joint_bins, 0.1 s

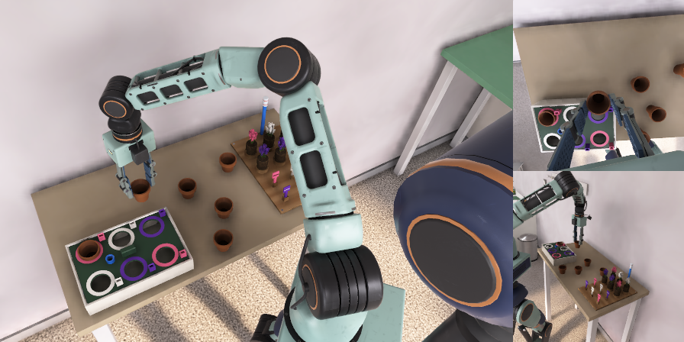R joints -119 -54 -122 92 -51 64 43, 525 -218 143, 0 0 -100, -53 -85 0, 49. Torso joints 389. Base. Camera 117 355 1018, 13 -63 -77, -96 -28 7

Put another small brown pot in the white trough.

122 130 128 132 130 126 144 81 128 128 128 128
